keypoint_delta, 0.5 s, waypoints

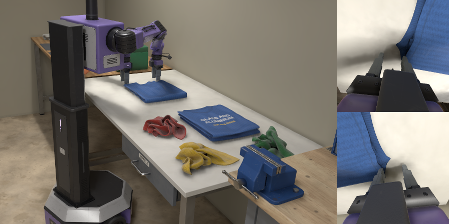R -47 714 2399, 0 100 -1, -48 1 88, 52. L -242 714 2296, 0 100 0, 48 -1 -88, 51. Base. Camera 1546, 2 37 93, 100 -5 0

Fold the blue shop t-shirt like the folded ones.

R508476487499500500499499501 L508476487499499501499499501 B500500500
